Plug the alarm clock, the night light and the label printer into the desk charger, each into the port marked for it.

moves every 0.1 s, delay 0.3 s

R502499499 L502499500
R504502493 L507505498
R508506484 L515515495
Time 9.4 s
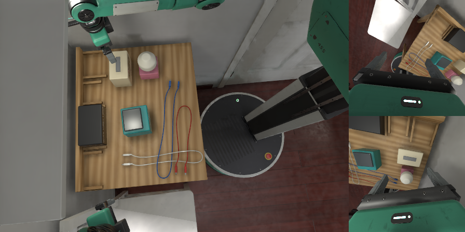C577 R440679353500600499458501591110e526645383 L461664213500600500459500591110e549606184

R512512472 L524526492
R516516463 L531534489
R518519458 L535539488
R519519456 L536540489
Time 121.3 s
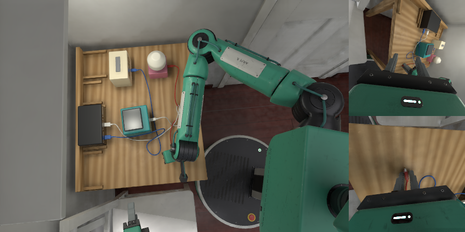C577 R494744259480598494406479474016e526680354 L463700215478574563492434575050e510682098

R501502500501500496500
hold
hold
R501501501500500501484
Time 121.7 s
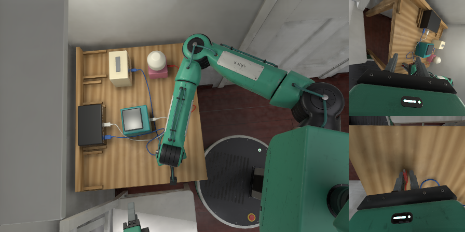C577 R494745259500600500404500473015e521679348 L463700215478574563492434575050e510682098

hold
R502501500500500500500
R502501500
hold
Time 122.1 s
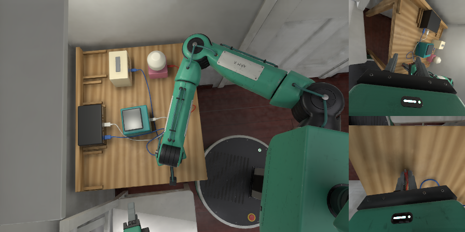C577 R494745259500600500404500473008e520678348 L463700215478574563492434575050e510682098

hold
R502500500500500500518
R502499501
R501499501
hold
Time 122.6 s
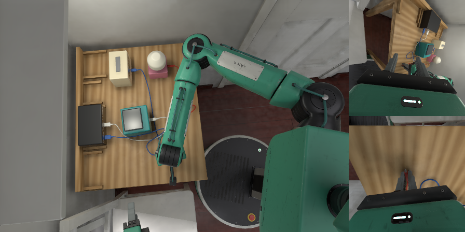C577 R494745259500600500404500473008e520678348 L463700215478574563492434575050e510682098

hold
hold
hold
R501499500
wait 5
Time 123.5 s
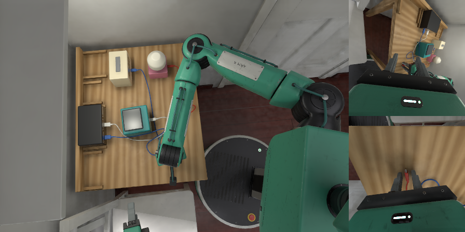C577 R494745259500600500404500473026e520678348 L463700215478574563492434575050e510682098

hold
R502488501500500501500
R503478501499500503500
R506479500498500508500
R509487499497500513493
R511491499496500516500
R512492499495500516500
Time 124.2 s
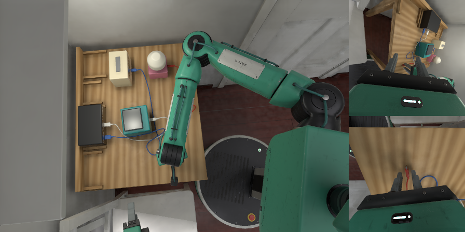C577 R494739259497600499404497473026e521676349 L463700215478574563492434575050e510682098

R512492500495500516500
R511492499496500515500
R509493499497500512500
R507495499498500508500
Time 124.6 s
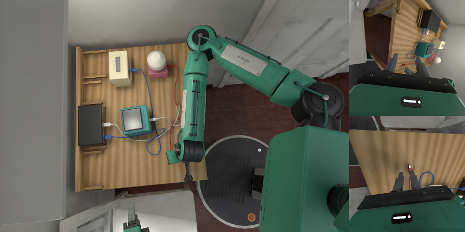C577 R499735259474596493407473474019e524676354 L463700215478574563492434575050e510682098

R504497500499500504500
hold
hold
hold
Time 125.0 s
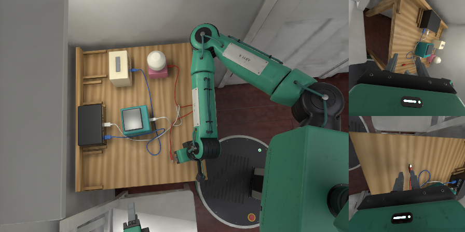C577 R502733258460591489413458476019e527678357 L463700215478574563492434575050e510682098

hold
R495500501500502500500
R489500502500504500500
R492499501
hold
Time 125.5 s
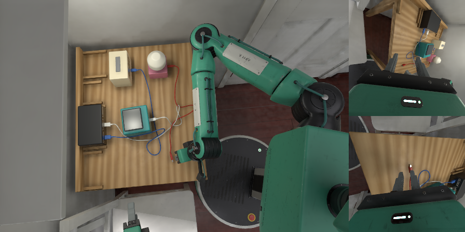C577 R502733258459591489413458476019e528678357 L463700215478574563492434575050e510682098

hold
hold
hold
R498507503
R496514506e505504504
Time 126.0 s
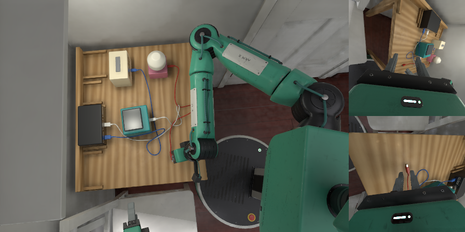C577 R499733259459591491412458479019e527678357 L463700215478574563492434575050e510682098

R496517507e506505505
R495515505e505505505
R495513503
R495510500
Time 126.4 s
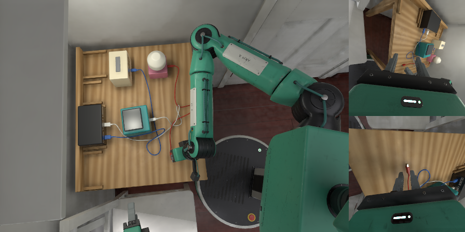C577 R497737260459591491412458479019e528679358 L463700215478574563492434575050e510682098

R495506499
R495502498
R495503498
R495504499500500498500
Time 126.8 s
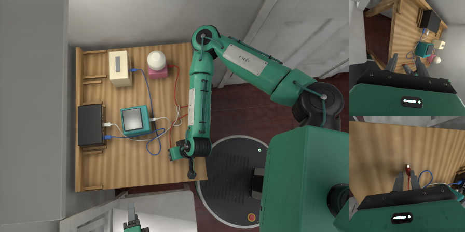C577 R495742261459591491412458479019e529681358 L463700215478574563492434575050e510682098

R495504499501500492500
R496503499503500485496
R497504499504500482500
R498505499504500481500
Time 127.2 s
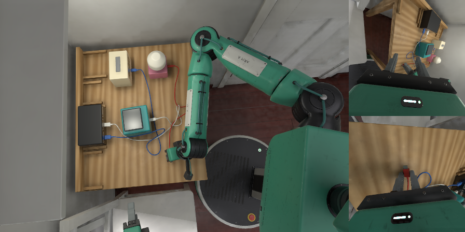C577 R492743260461592491411460479019e528681357 L463700215478574563492434575050e510682098

R499505500505500481500
R500505500504500483500
R501504500502500489500
R501502500501500496491
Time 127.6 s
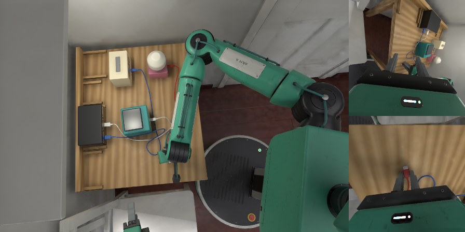C577 R491744260487599497404487477017e523678352 L463700215478574563492434575050e510682098

R501502500500500500492
R501502500500500501492
hold
hold
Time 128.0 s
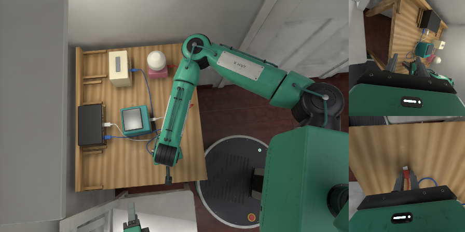C577 R491745260501600500403501477016e520678348 L463700215478574563492434575050e510682098

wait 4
R501490501
R501476503500501500500
R500463512500507500500e503479511
R501458522500513500500
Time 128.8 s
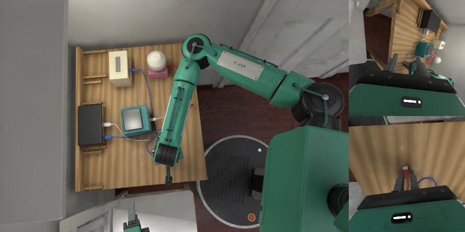C577 R491745260500600500403500477016e520678348 L463700215478574563492434575050e510682098

R501461534500517500500
R501470542500520500500
R501483549500520500500
R500493552500520500500
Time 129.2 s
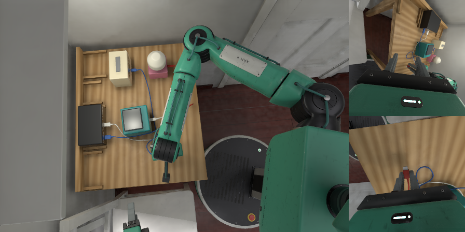C577 R491732264500600500401500486016e522670353 L463700215478574563492434575050e510682098

R498498553500520500500e535495531
R495499553501520500500e533494527
R490499552501520500500e529497521
R485500550500520500500e524498516
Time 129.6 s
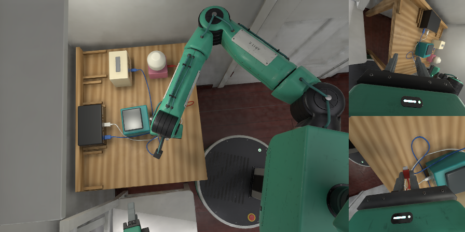C577 R490723284500600500401500516016e534666367 L463700215478574563492434575050e510682098

R479500548500520500500
R474500545501520500500
R467499539501521500500
R461499532501522500500
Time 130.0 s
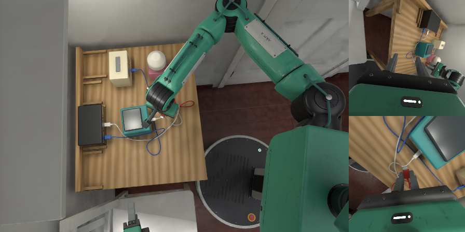C577 R486723306500600499410500544016e547664377 L463700215478574563492434575050e510681098

R454499521501522501500
R449499510501521501500e469499479
R447499502501520501500e462499472
R447499496501520501500e460501467
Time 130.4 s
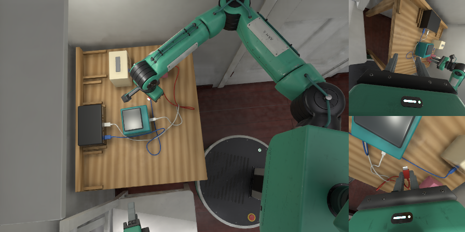C577 R471723323501600500428501570016e548664377 L463700215478574563492434575050e510682098

R449499489500520501500e460501463
R452500483500520501500
R460507474501521501500
R469516467501520501500
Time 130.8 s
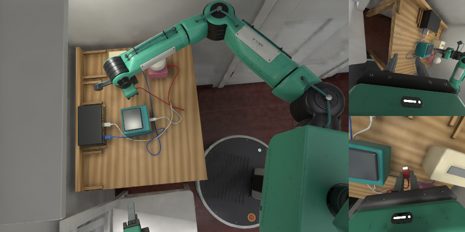C577 R449723326501600500453501588016e534664367 L463700215478574563492434575050e510682098

R481524470501516501500
R491527477500511501500
R498523482
R500516484500502501500
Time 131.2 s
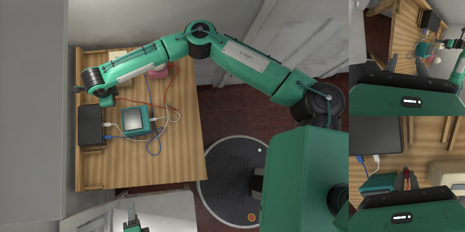C577 R432727316501600500482500598016e519666350 L463700215478574563492434575050e510681098

R501507490
R501502495
hold
hold
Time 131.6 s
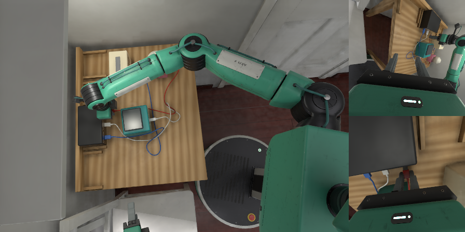C577 R429736308500600500492500600016e516672344 L463700215478574563492434575050e510681098

hold
R498499503500499500500
R496499505
R495499503
R495499501
